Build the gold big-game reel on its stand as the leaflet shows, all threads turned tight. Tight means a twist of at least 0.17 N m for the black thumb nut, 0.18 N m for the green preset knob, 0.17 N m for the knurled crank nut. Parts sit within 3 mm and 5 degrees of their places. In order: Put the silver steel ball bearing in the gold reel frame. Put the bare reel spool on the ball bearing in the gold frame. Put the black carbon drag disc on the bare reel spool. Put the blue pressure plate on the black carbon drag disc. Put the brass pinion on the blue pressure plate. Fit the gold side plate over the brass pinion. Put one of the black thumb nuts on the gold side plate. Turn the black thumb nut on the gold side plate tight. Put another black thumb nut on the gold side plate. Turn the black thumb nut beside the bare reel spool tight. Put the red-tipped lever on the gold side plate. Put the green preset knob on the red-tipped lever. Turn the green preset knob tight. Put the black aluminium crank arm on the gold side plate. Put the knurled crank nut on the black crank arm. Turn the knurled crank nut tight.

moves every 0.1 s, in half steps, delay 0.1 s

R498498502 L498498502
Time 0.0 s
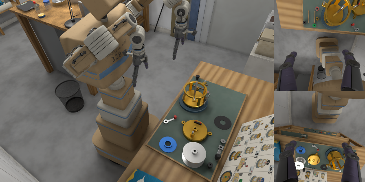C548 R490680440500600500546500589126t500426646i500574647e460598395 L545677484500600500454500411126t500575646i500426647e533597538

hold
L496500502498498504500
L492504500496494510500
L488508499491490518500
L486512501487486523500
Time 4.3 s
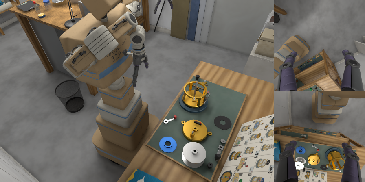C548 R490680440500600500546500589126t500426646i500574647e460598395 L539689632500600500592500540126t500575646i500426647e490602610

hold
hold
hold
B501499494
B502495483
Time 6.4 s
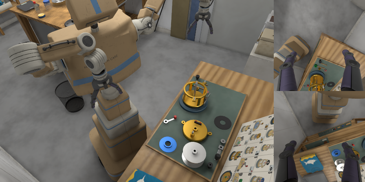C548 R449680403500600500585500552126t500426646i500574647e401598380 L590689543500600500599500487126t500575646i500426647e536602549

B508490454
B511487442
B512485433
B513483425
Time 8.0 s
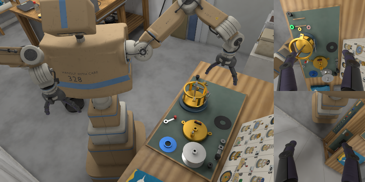C548 R400680387500600500600500501126t500426646i500574647e346598393 L592689435500600500578500438126t500575646i500426647e549602468

hold
hold
hold
L497510522500494500500t500495500i500506500
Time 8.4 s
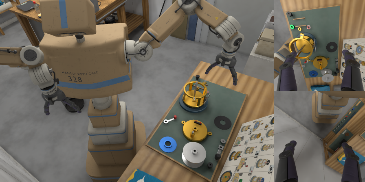C548 R400680387500600500600500501126t500426646i500574647e346598393 L592689435500600500578500438126t500575646i500426647e549602468

L496524544500488500500t500488500i500512500
L494544576500480500500t500488500i500512500
L491558596500474500500t500490500i500511500
L491566600500474500500t500493500i500511500
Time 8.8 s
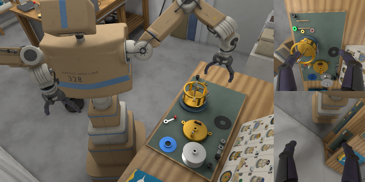C548 R400680387500600500600500502126t500426646i500574647e346598393 L592696446500600500584500446108t500563646i500438647e549604474

L492568590500476500500t500495500i500511500
L495576564500482498500t500495500i500511500
L496586536500490498500t500494500i500511500
L497596516t500493500i500511500
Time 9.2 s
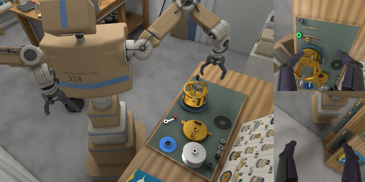C548 R400680387500600500600500501126t500426646i500574647e346598393 L591712461500600499591500460088t500556646i500451647e548612484

L500592504t500492500i500511500
L498582500t500492500i500512500
L498566500t500492500i500512500
L498540502t500492500i500512500
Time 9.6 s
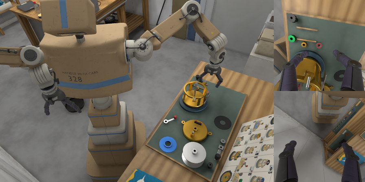C548 R400680387500600500600500501126t500426646i500574647e346598393 L591731462500600500592500460066t500546646i500464647e554623484

L498518502t500492500i500506500
L498504502t500489500i500505500
L498500502t500488500
Lt500496499i500508498
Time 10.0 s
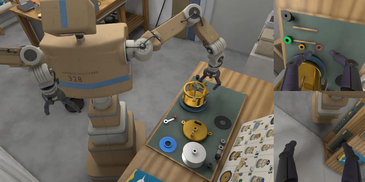C548 R400680387500600500600500501126t500426646i500574647e346598393 L591735462500600500592500460046t500535647i500472647e555626483

L498498502t500482495i500528490
Lt500493499i500508498
Lt500481495i500519493
L498498502t500506503i500484505
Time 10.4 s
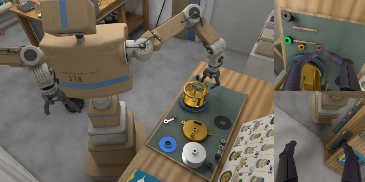C548 R400680387500600500600500501126t500426646i500574647e346598393 L591735462500600500592500460015t500521644i500489642e555626483

L496506502t500507502
L496514502
L496514502
L498510502
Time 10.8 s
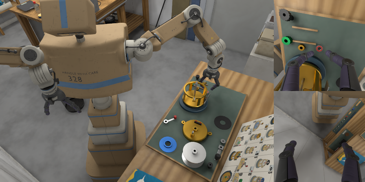C548 R400680387500600500600500501126t500426646i500574647e346598393 L591737462500600500592500460033t500526646i500476647e556627483

L498504502
L498500502
L498498502
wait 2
L498510502
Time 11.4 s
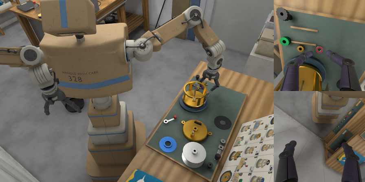C548 R400680387500600500600500501126t500426646i500574647e346598393 L591739463500600500592500460035t500526646i500474647e556629483

L498522502e508524496
L498526502
L498522502
L498512502
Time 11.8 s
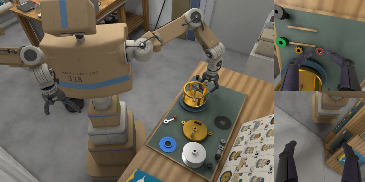C548 R400680387500600500600500501126t500426646i500574647e346598393 L591743463500600500592500460035t500526646i500474647e557632483

hold
hold
Lt500494500i500506500
Lt500488500i500512500
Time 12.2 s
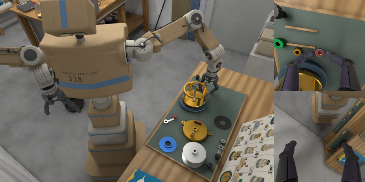C548 R400680387500600500600500501126t500426646i500574647e346598393 L591745463500600500592500460035t500526646i500474647e558633482

Lt500488500i500512500
Lt500492498i500513496
Lt500483492i500529486
Lt500472483i500543472
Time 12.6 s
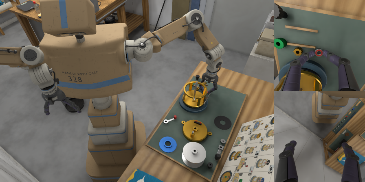C548 R400680387500600500600500501126t500426646i500574647e346598393 L591744463500600500592500460020t500518646i500481647e558633482

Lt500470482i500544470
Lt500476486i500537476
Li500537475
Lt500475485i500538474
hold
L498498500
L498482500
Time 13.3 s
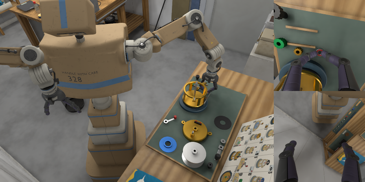C548 R400680387500600500600500501126t500426646i500574647e346598393 L591744463500600500592500460009t500513644i500487644e558633482

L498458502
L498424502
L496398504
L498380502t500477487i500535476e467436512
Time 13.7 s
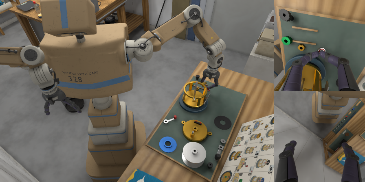C548 R400680387500600500600500501126t500426646i500574647e346598393 L591734462501600500592499460000t500506641i500496640e556628484

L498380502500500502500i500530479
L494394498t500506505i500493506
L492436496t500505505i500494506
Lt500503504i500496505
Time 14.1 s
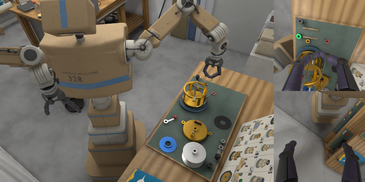C548 R400680387500600500600500501126t500426646i500574647e346598393 L590712462500600500592500460000t500508643i500495643e548614486

L498496502t500499501i500500502
L498498502500500500500t500501501i500498501
L502510500t500515500i500484500
L510526498t500517500i500482500
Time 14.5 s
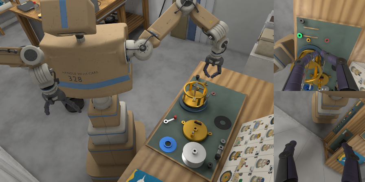C548 R400680387500600500600500501126t500426646i500574647e346598393 L590711462500600500592500460003t500511646i500491647e548613485

L520550495
L526568491
L531578489
L530578491
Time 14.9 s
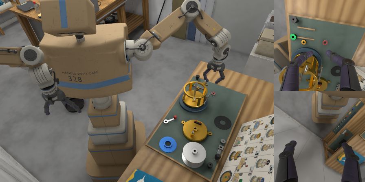C548 R400680387500600500600500501126t500426646i500574647e346598393 L595723460499600500592501460035t500527646i500475647e553619482

L526568493
L522556493
L512536497
L504520498
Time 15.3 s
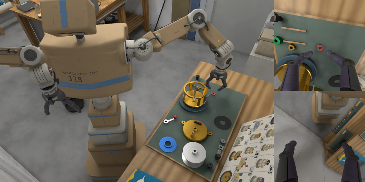C548 R400680387500600500600500501126t500426646i500574647e346598393 L600737458499600500592501460036t500527646i500474647e560629476

L500506502
L498500502
L498498502
hold
L498498502
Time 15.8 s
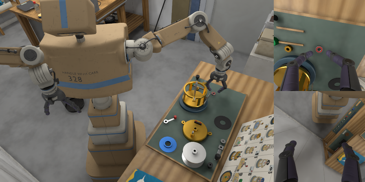C548 R400680387500600500600500501126t500426646i500574647e346598393 L601739458500600500592500460036t500527646i500474647e561631475

hold
hold
L498504502
L498516502
L498524502
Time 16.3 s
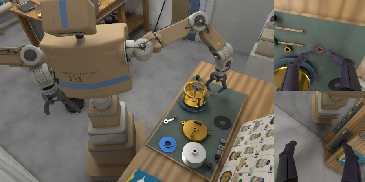C548 R400680387500600500600500501126t500426646i500574647e346598393 L601740458500600500592500460036t500527646i500474647e561632475

L496524502
L498516502
hold
hold
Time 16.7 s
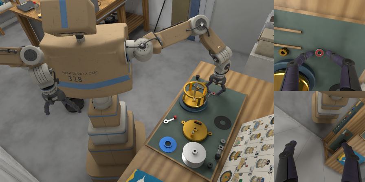C548 R400680387500600500600500501126t500426646i500574647e346598393 L601745458500600500592500460036t500527646i500474647e562635474

Lt500498500i500502500
Lt500488500i500512500
hold
Lt500494500i500506500
Lt500490496i500518493
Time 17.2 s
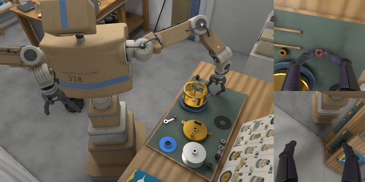C548 R400680387500600500600500501126t500426646i500574647e346598393 L601745458500600500592500460022t500519646i500480647e562635473

Lt500478488i500534481
Lt500469481i500545469
Lt500472484i500541474
hold
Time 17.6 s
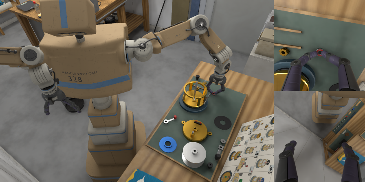C548 R400680387500600500600500501126t500426646i500574647e346598393 L600744458500600500592500460009t500513644i500487644e562635474

Li500538474
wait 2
L498484502
L498460502
L496422502e483460519
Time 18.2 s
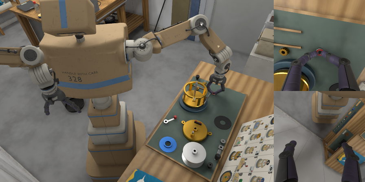C548 R400680387500600500600500501126t500426646i500574647e346598393 L601743458500600500592500460009t500513644i500487644e562634474

L494390502e473442525
L488374499
L478372495
L459384484
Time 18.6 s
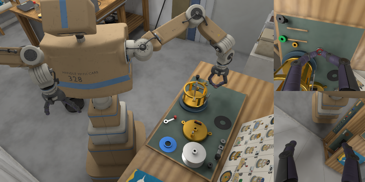C548 R400680387500600500600500501126t500426646i500574647e346598393 L600724458501600500592499460009t500513644i500487644e557623479

L437400475
L412414466
L394426459
L392444459e462484536
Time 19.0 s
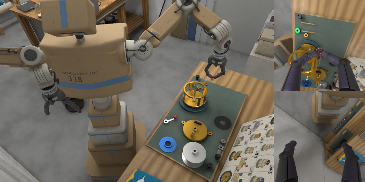C548 R400680387500600500600500501126t500426646i500574647e346598393 L588703453501600500592499460009t500513644i500487644e547609483

L402462463e476504533
L423480472e489508522
L451498484
L474506491
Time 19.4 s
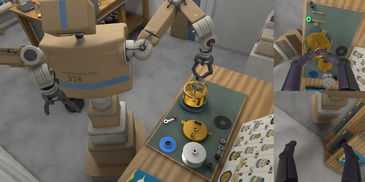C548 R400680387500600500600500501126t500426646i500574647e346598393 L569695446501600500592499460009t500513644i500487644e540607489

L488510495
L496506500
L498504502
hold
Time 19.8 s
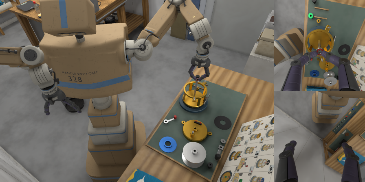C548 R400680387500600500600500501126t500426646i500574647e346598393 L566697444500600500592500460009t500513644i500487644e541608489

L498500502
hold
hold
hold
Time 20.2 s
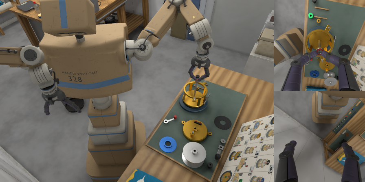C548 R400680387500600500600500501126t500426646i500574647e346598393 L566698444500600500592500460009t500513644i500487644e542609489

L498498502498500500500
L496500502492500502500
L494502504490500504500
L496504504
L498506502
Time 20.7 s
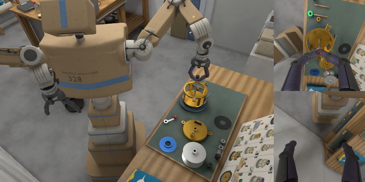C548 R400680387500600500600500501126t500426646i500574647e346598393 L566698444499600496592500460009t500513644i500487644e541610492

L498508500
L498508502
L498508502
L498508502
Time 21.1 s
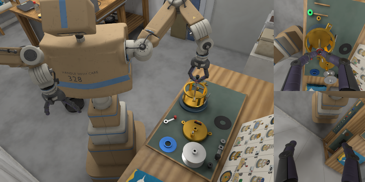C548 R400680387500600500600500501126t500426646i500574647e346598393 L566700444498600495592500460009t500513644i500487644e541611492

L498496502
L498494502
hold
hold
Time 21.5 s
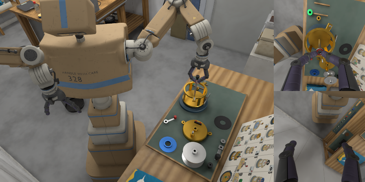C548 R400680387500600500600500501126t500426646i500574647e346598393 L566701444498600495592500460009t500513644i500487644e541611492

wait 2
L498504502
L498512502
L498520502
L498530502
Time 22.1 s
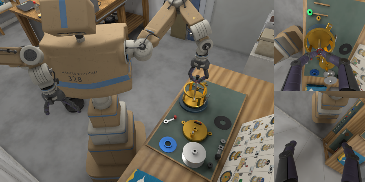C548 R400680387500600500600500501126t500426646i500574647e346598393 L566701444499600495592499460009t500513644i500487644e542612492

L498532502
L498532502
L498544502
L498550502
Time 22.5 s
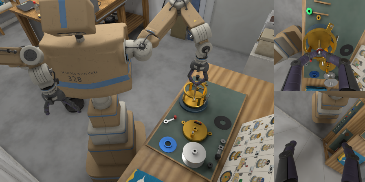C548 R400680387500600500600500501126t500426646i500574647e346598392 L566706444499600495592499460009t500513644i500487644e544614492

L498554502
L498554502
L498554502
L498552502
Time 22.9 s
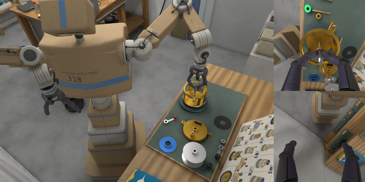C548 R400680387500600500600500501126t500426646i500574647e346598392 L566714444499600495592499460009t500513643i500487644e547618491

L498548502
L498542502
hold
L498508504
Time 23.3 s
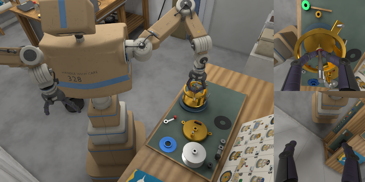C548 R400680387500600500600500501126t500426646i500574647e346598392 L566722444498600495592499460009t500513643i500487644e550622490

L498502504
hold
hold
hold
L498496502
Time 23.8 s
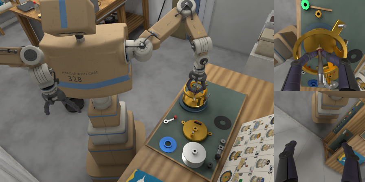C548 R400680387500600500600500501126t500426646i500574647e346598393 L566723444498600495592500460009t500513643i500487644e550622490

hold
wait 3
L498498502t500479489i500532480
L498500502t500493497i500514494
Lt500507502i500495501
